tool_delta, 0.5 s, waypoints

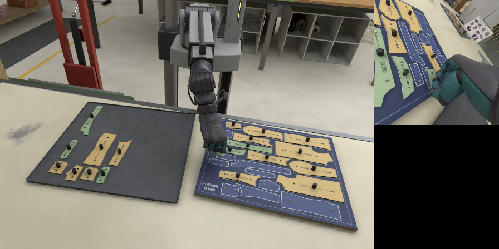R 117 629 652, -3 100 1, 39 2 -92, 0, tips 18 36 104, 19 59 104, 6 32 73, -8 29 66, -17 31 59. Base. Camera 685, 2 62 78, 100 -4 0

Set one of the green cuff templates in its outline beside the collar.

R543507519499501481501t500502498i501496498m500500500r500500498l500500501 B500500500
